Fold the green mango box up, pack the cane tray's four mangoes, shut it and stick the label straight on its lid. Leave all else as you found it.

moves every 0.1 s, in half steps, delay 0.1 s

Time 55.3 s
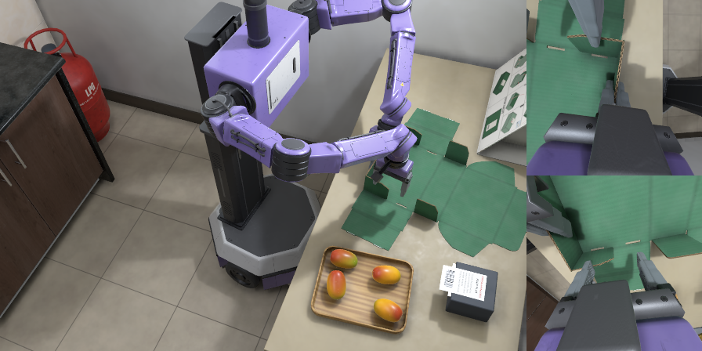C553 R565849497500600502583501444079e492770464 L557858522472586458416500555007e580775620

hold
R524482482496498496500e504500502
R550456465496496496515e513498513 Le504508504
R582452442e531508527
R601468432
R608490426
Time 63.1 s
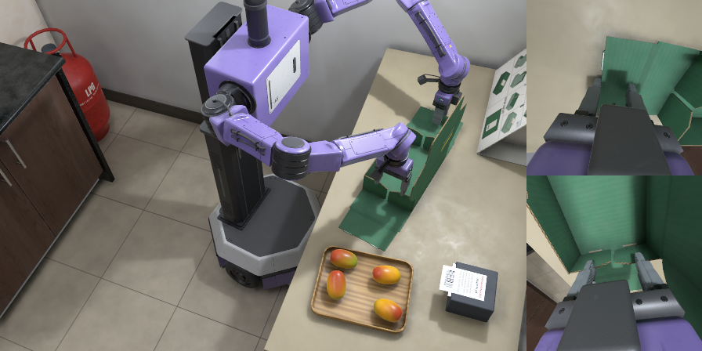C553 R566848497502600500582498443073e492769464 L619857575496600492443491418047e576762636

L460436442e491466489
L460448440e493474485
L490468483496500504500
L527486533491500507486
L551508571487500509500
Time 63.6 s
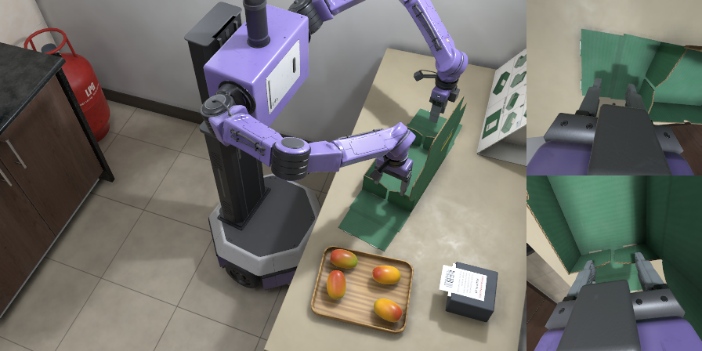C553 R566848497502600501582498443073e492769464 L615847569494599490443489418037e575758637

L558528580485500511480
L553550576485500511500
L546568563485500511483
L528586539489500509500
L513592513491500505500e515558493
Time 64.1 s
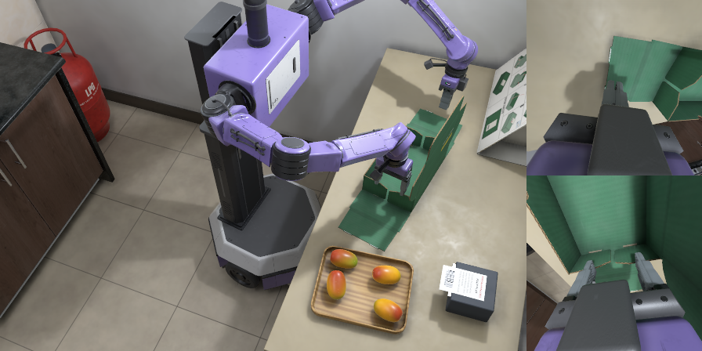C553 R566848497502600500582498443073e492769464 L625858584487597479445475420000e576768645

L502570498
R496522500502500502500
L500512496
hold
hold
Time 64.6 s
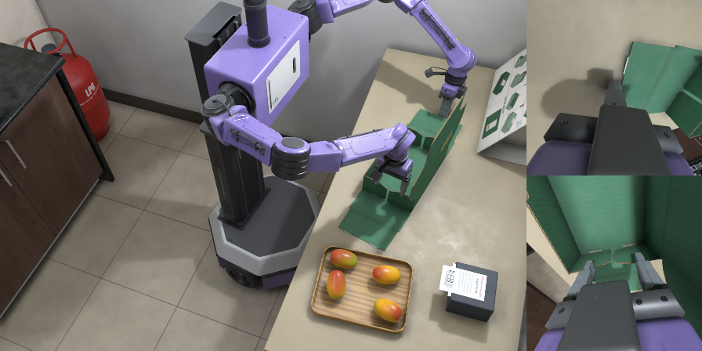C553 R566848497502600501582499443073e492769464 L625866584486596477445473421000e577773644

L502502498
L502494498502500500500
L504482500506500499500
L500476496509500495500
L493482487509500495500
L486490477509500495523
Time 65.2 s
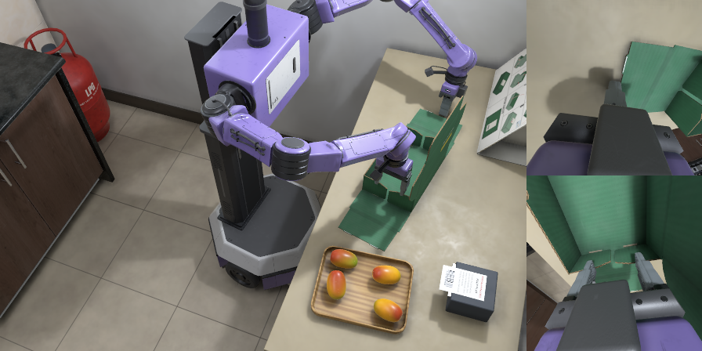C553 R566848497502600501582499443073e492769464 L625863584488597480445477420000e577770643

L483496472507500495500
L483506472506500497537
L488518479
L490524479
L488520479
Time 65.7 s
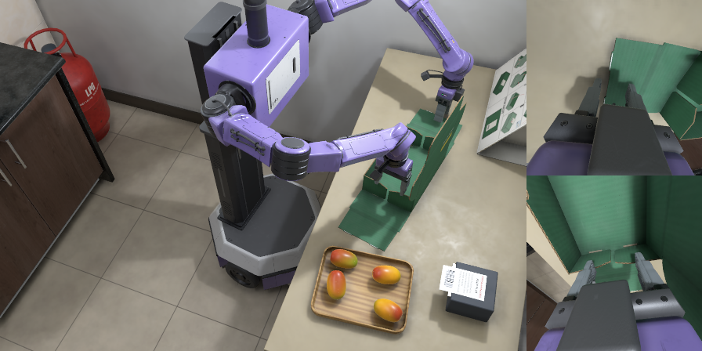C553 R566848497502600501582499443073e492769464 L621865578490598485444482419046e577768639

L488510479
hold
L497496492
L497486492
L493468489
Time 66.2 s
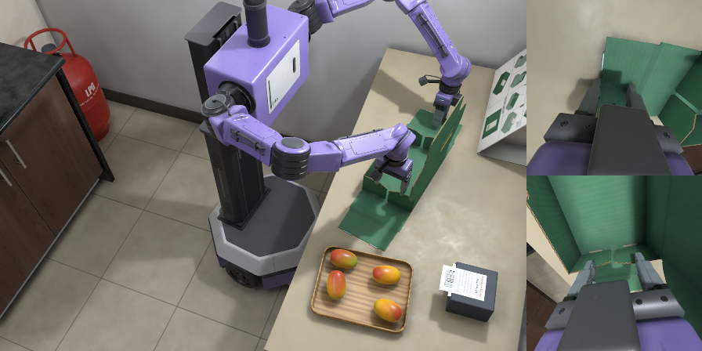C553 R566848497502600500582499443073e492769464 L620865576491598485444482419047e577768638

L489452485e493480511
L484442476e491476511
L479438466
L472440455
L465448446
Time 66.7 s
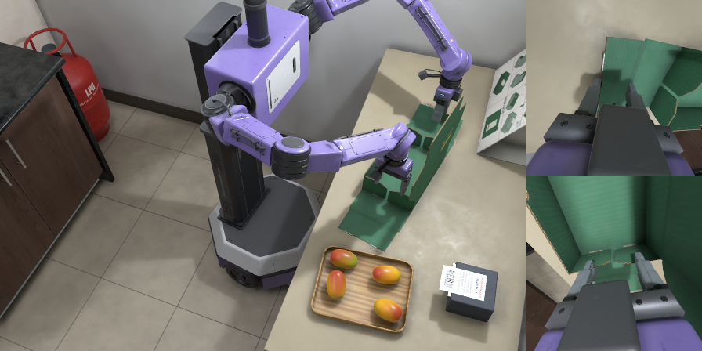C553 R566848497502600500582499443073e492769464 L617853572491598485444483419047e576762639

L462460442502500500500
L462472442506500497500
L481484470507500495500
L516494520502502498500e499502514
L548504565498500502487e499522548
